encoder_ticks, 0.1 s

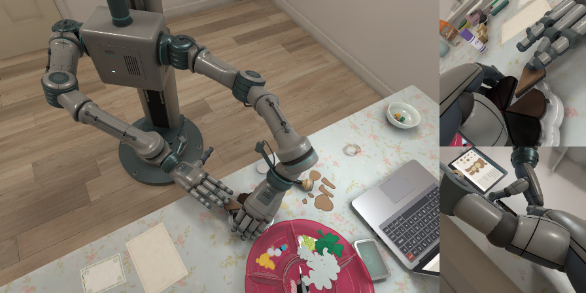R joints 95 -15 77 59 22 14 -106, 551 392 -19, 32 57 -76, 36 67 65, 93, tips 122 8 34, 27 140 92, 4 135 110, -17 141 93, -38 121 81. L joints 91 66 113 52 -47 -99 -15, 598 506 17, 2 -1 -100, -85 53 -3, 93, tips 15 17 118, 21 -114 113, 4 -115 117, -13 -113 116, -29 -104 97. Torso joints 486. Camera 826 416 694, -53 -3 -85, -14 99 6
3134,1873,2923,2722,2301,2208,848,93,122,8,34,27,140,92,4,135,110,-17,141,93,-38,121,81,3087,2795,3331,2637,1516,925,1876,93,15,17,118,21,-114,113,4,-115,117,-13,-113,116,-29,-104,97,486

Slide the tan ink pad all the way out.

3143,1885,2914,2740,2311,2210,851,93,122,8,34,27,140,92,5,126,117,-17,141,93,-38,120,82,3089,2789,3328,2628,1515,918,1877,93,14,-1,122,21,-105,116,3,-111,118,-12,-106,119,-29,-104,97,486
